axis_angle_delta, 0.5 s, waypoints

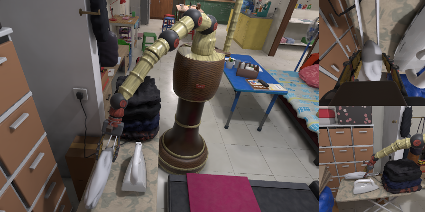R 779 -528 839, 44 -17 -88, 5 98 -17, 62. Camera 1399 -308 1585, -82 2 -57, -3 100 7

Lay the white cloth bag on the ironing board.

position: -0.3 -0.1 -4.8; rotation: -0.66 -0.74 -0.15 0.5; gripper: 10.2
